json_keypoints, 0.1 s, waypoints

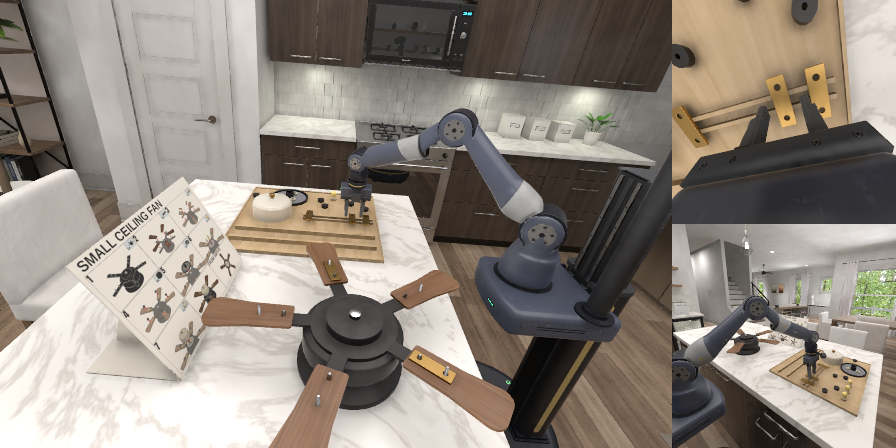R 576 -310 47, 0 -14 -99, -100 -1 0, 46. Base. Camera 639 844 614, 0 -88 -47, -100 -4 7
{"arm": {"points": [576.1, -292.6, 166.1, 608.7, -309.3, 47.2, 542.8, -310.0, 47.5]}, "base": [0.0, 0.0, 0.000]}

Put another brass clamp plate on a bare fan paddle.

{"arm": {"points": [576.2, -294.0, 163.7, 608.7, -311.2, 44.9, 543.7, -311.8, 45.1]}, "base": [0.3, -0.1, 0.000]}
